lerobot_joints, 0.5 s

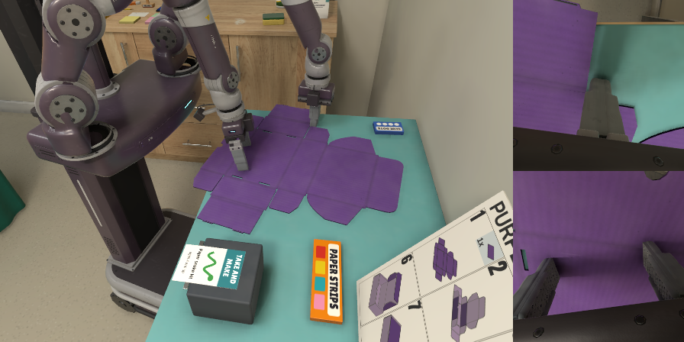R joints -47 24 28 112 -32 8 58, 313 57 17, 16 6 -99, -34 94 0, 94. L joints 13 30 31 90 0 28 -101, 449 276 12, 1 0 -100, 100 2 1, 0. Torso joints 603. Base. Camera 647 -602 599, -31 68 -66, 92 38 -4
{"right_j1.pos": -46.6, "right_j2.pos": 24.4, "right_j3.pos": 28.0, "right_j4.pos": 112.3, "right_j5.pos": -32.0, "right_j6.pos": 7.8, "right_j7.pos": 58.4, "right_grip.pos": 100, "left_j1.pos": 12.6, "left_j2.pos": 30.4, "left_j3.pos": 31.1, "left_j4.pos": 90.0, "left_j5.pos": 0.1, "left_j6.pos": 28.0, "left_j7.pos": -101.4, "left_grip.pos": 0, "t1.pos": 602.5, "forward.pos": 0.0, "left.pos": 0.0, "turn_left.pos": 0.0}

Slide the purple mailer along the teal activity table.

{"right_j1.pos": -43.3, "right_j2.pos": 22.9, "right_j3.pos": 28.9, "right_j4.pos": 115.6, "right_j5.pos": -36.7, "right_j6.pos": 3.9, "right_j7.pos": 52.3, "right_grip.pos": 100, "left_j1.pos": 13.1, "left_j2.pos": 25.6, "left_j3.pos": 34.1, "left_j4.pos": 96.5, "left_j5.pos": 0.7, "left_j6.pos": 23.9, "left_j7.pos": -94.9, "left_grip.pos": 0, "t1.pos": 602.1, "forward.pos": 0.0, "left.pos": 0.0, "turn_left.pos": 0.0}
